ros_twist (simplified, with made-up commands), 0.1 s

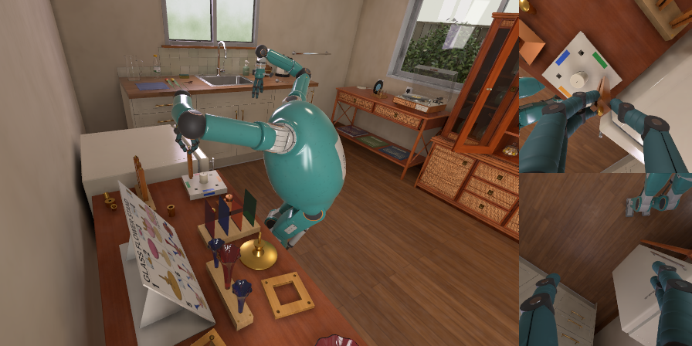R 324 -414 330, 0 0 -100, 0 100 0, 126, tips 0 -75 146, 12 74 147, -12 74 147. L 477 200 185, -3 -1 -100, 100 -5 -3, 14, tips 0 15 145, 12 -16 147, -12 -17 146. Base. Camera -101 1186 737, 20 -84 -51, -96 -27 8

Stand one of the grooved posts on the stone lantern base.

right_twist: {linear: {x: 0.000, y: 0.000, z: 0.000}, angular: {x: 0.00, y: 0.00, z: 0.00}}
right_gripper: {position: 0.126}
right_thumb: {thumb_x: 0.000, thumb_y: 0.000, thumb_z: 0.000}
right_index: {index_x: 0.000, index_y: 0.000, index_z: 0.000}
right_middle: {middle_x: 0.000, middle_y: 0.000, middle_z: 0.000}
left_twist: {linear: {x: -0.001, y: 0.002, z: -0.030}, angular: {x: 0.00, y: 0.00, z: 0.00}}
left_gripper: {position: 0.000}
left_thumb: {thumb_x: 0.000, thumb_y: 0.000, thumb_z: 0.000}
left_index: {index_x: 0.000, index_y: 0.000, index_z: 0.000}
left_middle: {middle_x: 0.000, middle_y: 0.000, middle_z: 0.000}
cmd_vel: {linear: {x: 0.000, y: 0.000}, angular: {z: 0.00}}
